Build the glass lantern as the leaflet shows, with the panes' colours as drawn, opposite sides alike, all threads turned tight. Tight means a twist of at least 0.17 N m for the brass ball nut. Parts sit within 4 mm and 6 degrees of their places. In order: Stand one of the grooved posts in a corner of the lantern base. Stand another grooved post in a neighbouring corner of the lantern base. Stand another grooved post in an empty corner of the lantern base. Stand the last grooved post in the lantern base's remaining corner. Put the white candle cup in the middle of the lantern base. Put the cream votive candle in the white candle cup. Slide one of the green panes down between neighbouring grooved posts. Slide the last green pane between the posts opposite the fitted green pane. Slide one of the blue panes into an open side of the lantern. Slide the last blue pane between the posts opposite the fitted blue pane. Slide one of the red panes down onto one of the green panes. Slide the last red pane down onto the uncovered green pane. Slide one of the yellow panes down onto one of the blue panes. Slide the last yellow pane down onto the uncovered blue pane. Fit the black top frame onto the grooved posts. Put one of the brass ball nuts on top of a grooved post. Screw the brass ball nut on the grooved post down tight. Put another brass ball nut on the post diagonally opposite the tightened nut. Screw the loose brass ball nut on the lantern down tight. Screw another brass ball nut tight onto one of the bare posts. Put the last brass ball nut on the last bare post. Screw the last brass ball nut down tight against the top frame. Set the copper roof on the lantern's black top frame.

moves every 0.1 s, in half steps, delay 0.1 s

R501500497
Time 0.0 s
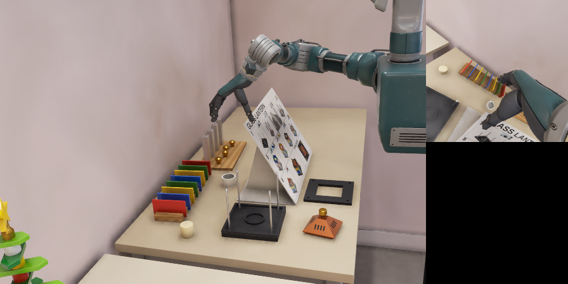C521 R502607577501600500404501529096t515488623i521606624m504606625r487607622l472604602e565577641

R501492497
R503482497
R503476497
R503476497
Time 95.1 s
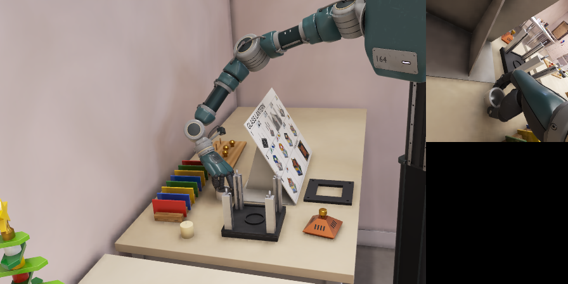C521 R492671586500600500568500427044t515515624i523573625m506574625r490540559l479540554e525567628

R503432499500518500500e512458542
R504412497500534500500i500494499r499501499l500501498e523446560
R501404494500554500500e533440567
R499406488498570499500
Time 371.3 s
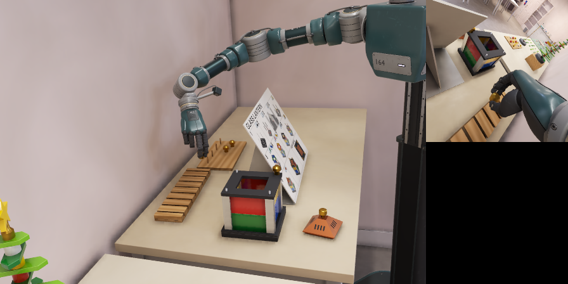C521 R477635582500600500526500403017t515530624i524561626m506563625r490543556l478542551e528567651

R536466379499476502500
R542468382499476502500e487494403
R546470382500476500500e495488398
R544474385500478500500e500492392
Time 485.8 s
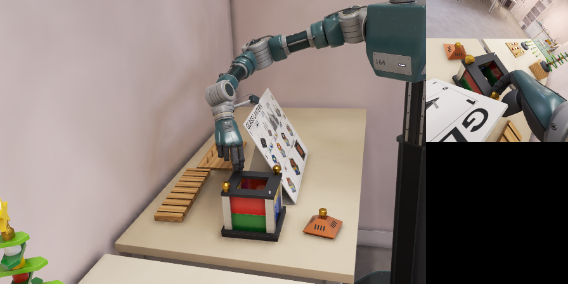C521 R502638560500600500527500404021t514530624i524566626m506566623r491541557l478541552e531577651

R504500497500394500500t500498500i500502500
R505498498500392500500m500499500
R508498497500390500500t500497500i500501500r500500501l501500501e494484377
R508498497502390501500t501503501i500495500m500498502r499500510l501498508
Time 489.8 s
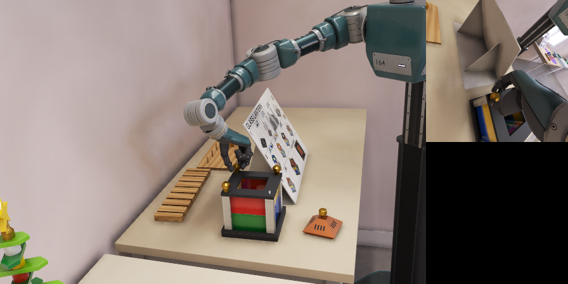C521 R502638560501600500586499551017t516532624i524564625m506564624r491540563l479539557e532572604

Rr500500497l500500498
R504498500500508500500l500500498
R504498500500544500500r499500497l500500498
R506498501500584500500
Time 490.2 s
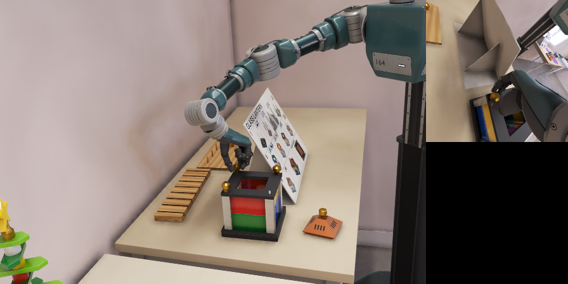C521 R502638560500600500588500547017t516532624i524564625m506564624r491540560l479539554e531572606

R506498501500604500500r500501498l500501498
R506498501500608500500e484516595
R505498498500608500500t510522492i498491497m499490496r500501499l500501499
R504498500498608499500t513521493r499501499l500501499
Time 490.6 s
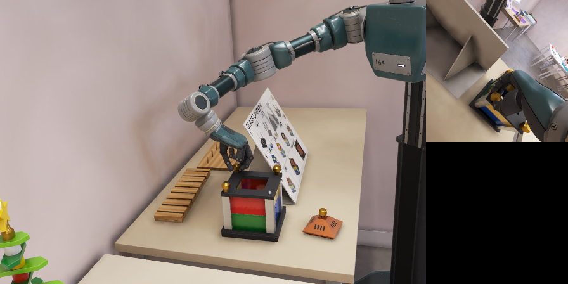C521 R503639560500600501597500475015t506534623i525562625m507565624r490541557l479540552e528576626

R504496502497608501500t515521493i497490497e505510620
R504496505497608501500t516521492i497489496m500495498r500501499l500501499
R506496505498604499500
R510496507498598499500t514516495m500499500r500501499e513486583
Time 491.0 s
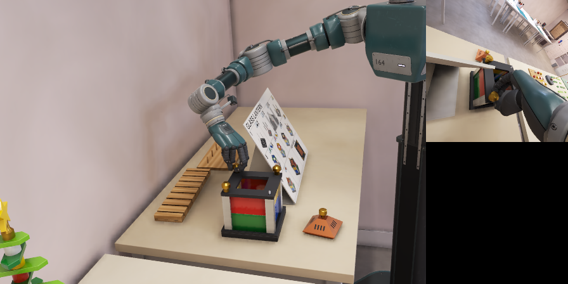C521 R502639559500600501551501414008t506538622i524563625m506558622r490542556l478541551e530577649

R513496505498566499500t507504500i499495499
R515494506498530499500t501495501i500500501m500501500r500499501
R512496504500508500500t501492502i500501500m500502500r500499501
R507500504502500501500t503492503i500502500m500502500
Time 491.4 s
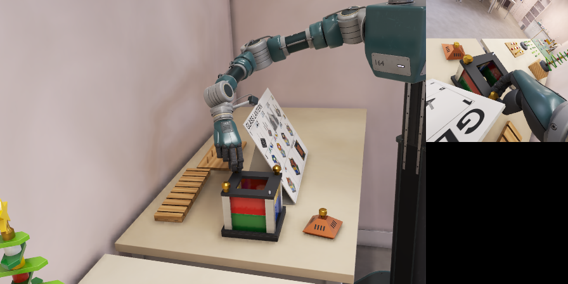C521 R502638560501600500514499401008t502540621i524564626m506560622r490542556l478542551e531575656

R504502502502470501500t504496501i500502499m500502499
R504502500502434501500t503495500i500504499m500503499l500499501
R505504498500414500500t505492501i499504499m500507501r500498503l500498504
R504502497499410502500t509499502i499498500m501506503r500499509l501498509
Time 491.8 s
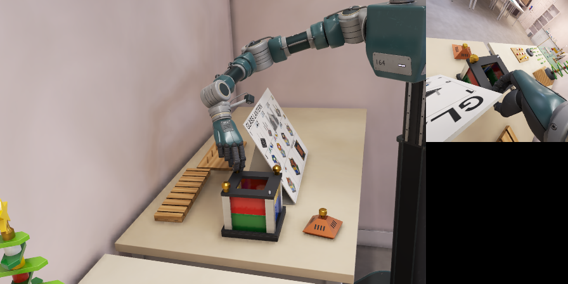C521 R503639560500600500543500410021t507531622i524568625m506565622r490541557l478541551e530577647

R503498499499410502500t507503502m501505503e486496402
R504496497502412501500i500496500
R504498497502440501500t502500500i500495500m500501500r500500502
Ri500495500
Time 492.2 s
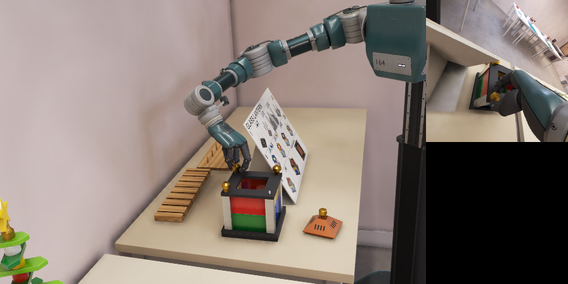C521 R503639560501600500588499452024t515530625i524566625m507571626r490540565l479539560e528576630

Rt500503499i499500500m500499500
Rt500512497i499498499m500496499r500500499l500500499
R502498501t501520494i499494497m499492497r500500497l500500497
Rt503525491i499489496m499490496
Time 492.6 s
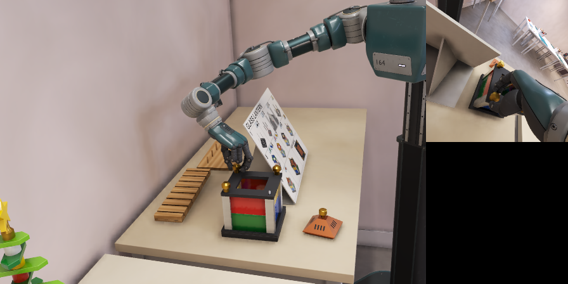C521 R502639560500600500590500456021t515531624i523565625m507569625r490540565l479539559e528576629

Rt503523492r500500497l501500497
Ri498488496r500500497
Rt503523491i498487496m500494498r500500497l501501498
R505496498500502500500t504530487i498483495m500490497r500500497l500500498
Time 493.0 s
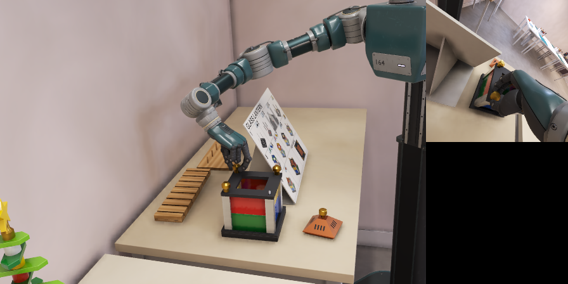C521 R502639560500600500590500456017t515533624i524565625m506565623r490540561l479539556e528576629

R506496497500504500500t504531486i498483494r500500497l500500498
R505496498500524500500t504532486i497483494m500490496l500500498
R505498498500548500500r500501498l500501498
R507496499499560502500
